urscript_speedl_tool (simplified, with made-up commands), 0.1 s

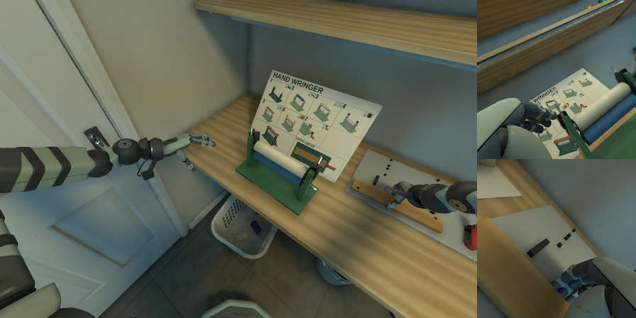R 524 581 340, -7 99 8, 60 -2 80, 48, tips 13 5 105, 17 65 105, 4 66 105, -10 66 102. L -111 430 400, 67 74 5, -62 60 -50, 81, tips 13 10 103, 18 -89 104, 3 -89 105, -11 -90 102. Base. Camera 605, 0 74 67, 100 0 0

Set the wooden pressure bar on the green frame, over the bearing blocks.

right: speedl(in_tool([0.071, -0.031, -0.174, 0.00, 0.00, 0.00]), a=5)
right: rq_move(151)
right: set_thumb([0.000, 0.000, 0.000])
right: set_index([0.000, 0.000, 0.000])
right: set_middle([0.000, 0.000, 0.000])
right: set_ring([0.000, 0.000, 0.000])
left: speedl(in_tool([0.003, -0.002, 0.001, 0.00, 0.00, 0.00]), a=5)
left: rq_move(0)
left: set_thumb([0.000, 0.000, 0.000])
left: set_index([0.000, 0.000, 0.000])
left: set_middle([0.000, 0.000, 0.000])
left: set_ring([0.000, 0.000, 0.000])
set_base([0.000, 0.000, 0.00])
